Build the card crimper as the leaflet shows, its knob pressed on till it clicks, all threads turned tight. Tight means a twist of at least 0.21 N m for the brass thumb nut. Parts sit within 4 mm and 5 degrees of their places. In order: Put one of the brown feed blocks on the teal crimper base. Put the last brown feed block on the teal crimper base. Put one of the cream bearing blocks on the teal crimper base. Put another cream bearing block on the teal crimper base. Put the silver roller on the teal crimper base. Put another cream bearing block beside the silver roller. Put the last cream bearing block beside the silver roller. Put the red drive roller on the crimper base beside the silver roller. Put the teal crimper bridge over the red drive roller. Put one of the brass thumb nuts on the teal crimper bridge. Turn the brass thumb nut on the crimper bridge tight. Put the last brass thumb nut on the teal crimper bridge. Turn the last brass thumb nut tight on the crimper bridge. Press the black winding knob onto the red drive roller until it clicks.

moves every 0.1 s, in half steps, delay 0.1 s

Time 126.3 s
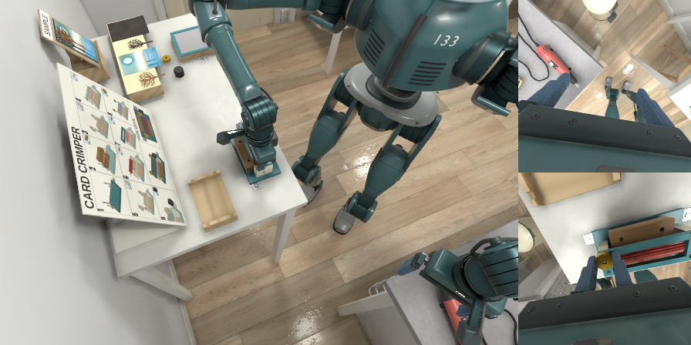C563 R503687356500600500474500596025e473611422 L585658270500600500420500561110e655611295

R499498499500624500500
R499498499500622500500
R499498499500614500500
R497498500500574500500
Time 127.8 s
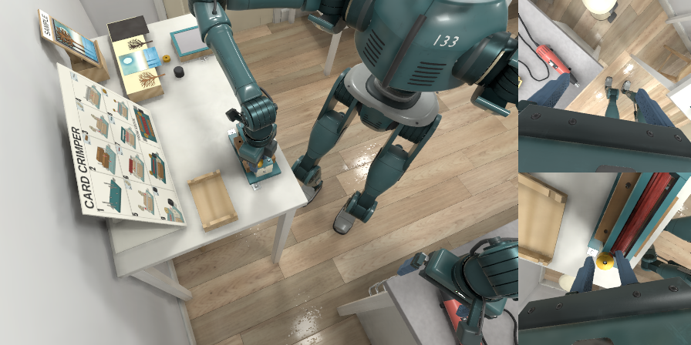C563 R503687356500600500538500593035e473611422 L585658270500600500420500561110e655611295

R500500500500378500500
R500498500500376500500
R500500500500376500500
R500500500500378500500e500498500
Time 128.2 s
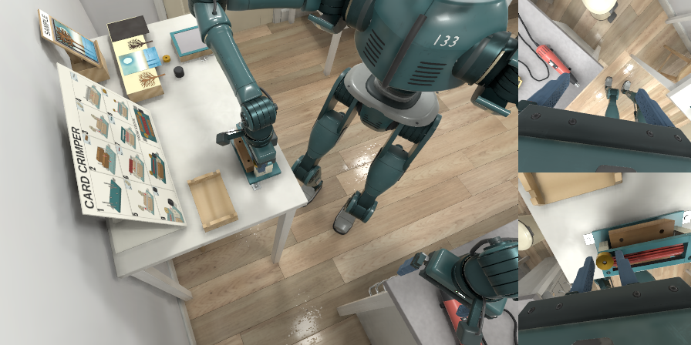C563 R503687356500600501451500587035e473611422 L585658270500600500420500561110e655611295

R500500500500378500500
R500500500500378500500
R500500500500378500500
R500500500500380500500e500498500
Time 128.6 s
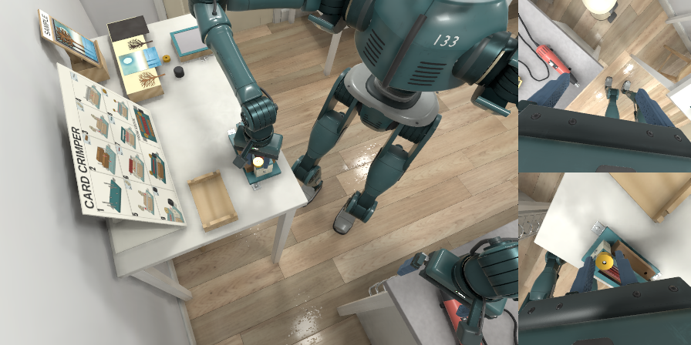C563 R503687356500600501401500516035e473612422 L585658270500600500420500561110e655611295

R500500500500378500500
R500500500500376500500
R500502500500376500500
R500500500501378499500e500498500
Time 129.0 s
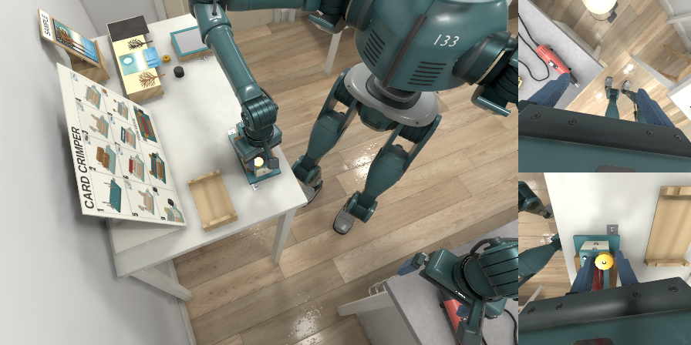C563 R503687356500600500426500433035e473612422 L585658270500600500420500561110e655611295

R500500500501378499500
R500500500500378500500
R500500500500378500500
R500500500500378500500e500496500
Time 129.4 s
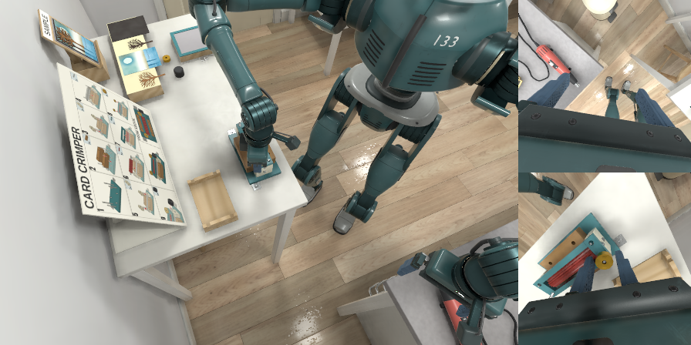C563 R503687356500600501506501400035e473612422 L585658270500600500420500561110e655611295

R500500500500378500500
R500500500501378499500
R500500500501378499500
R500500500500378500500e500500500
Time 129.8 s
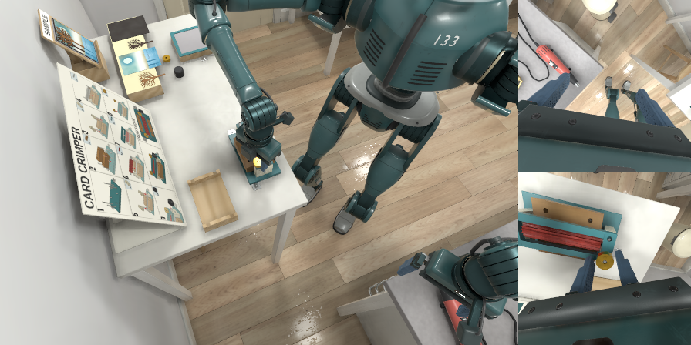C563 R503687356500600501581500442035e473612423 L585658270500600500420500561110e655611295

R500500500500378500500
R500500500500386500500
R500500500500428500500
R500500500500472500500
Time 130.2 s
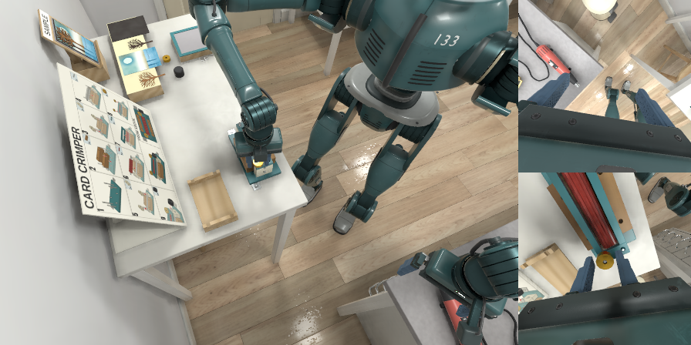C563 R503687356500600500598500521035e473613423 L585658270500600500420500561110e655611295

hold
hold
R500500500500550500485e501492499
R500500500500600500500
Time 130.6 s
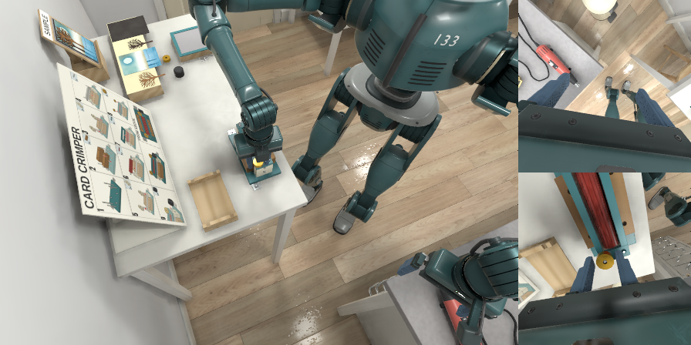C563 R503687356500600500597500523035e473613423 L585658270500600500420500561110e655611295

R500498500500620500500
R500500500500624500500
R500500500500624500500e500496500
R500498500500622500492
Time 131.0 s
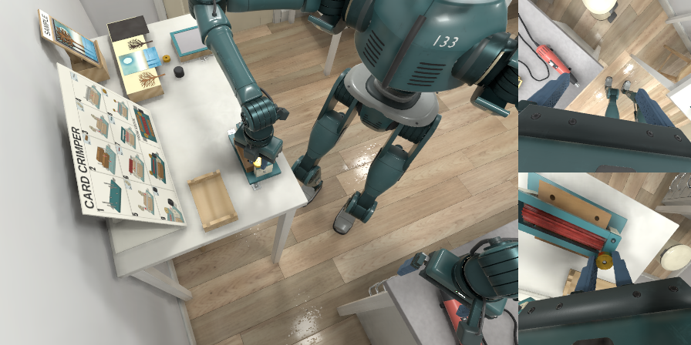C563 R503687356500600501580500440026e473613423 L585658270500600500420500561110e655612295

R500498500500622500500
R500498500500622500500
R500498500500624500500e500498500
R500498500500622500500
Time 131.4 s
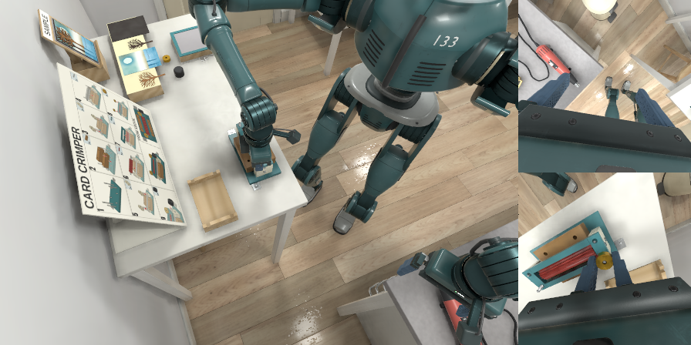C563 R503687356500600500504500400025e473613423 L585658270500600500420500561110e655611295

R500498500501622501500
R500498500501622501500e500494500
R499498499500622500500
R499498499500624500500
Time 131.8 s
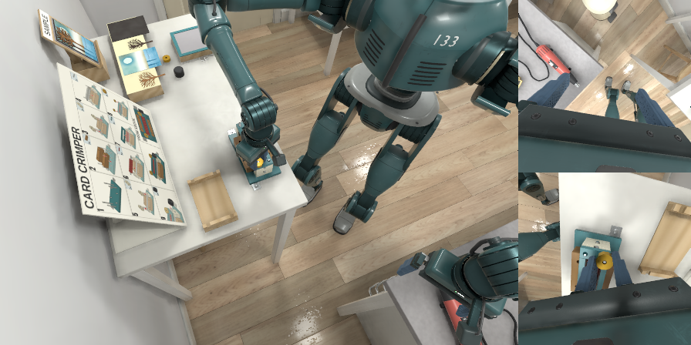C563 R503687356500600501424501435025e473612422 L585658270500600500420500561110e655611295

R499498499500622500500e500498500
R499498499500624500500
R499498499500624500500e501492499
R499498499500622500500
